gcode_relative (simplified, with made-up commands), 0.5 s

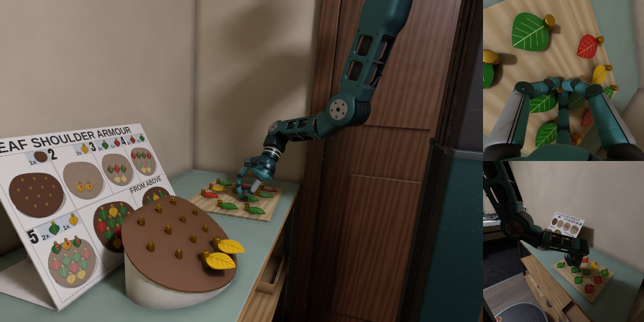R 461 -86 36, 58 7 -81, 50 -81 29, 8, tips 0 -15 152, 5 3 151, -13 8 152. Base. Camera 99 794 356, 38 -90 -22, -92 -40 5

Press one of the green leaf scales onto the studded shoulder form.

G91 G1 X-8.5 Y54.0 Z47.8 A-0.1 B-0.4 C-0.5 S0.0
M100 (index) -1.0 -1.0 -1.0
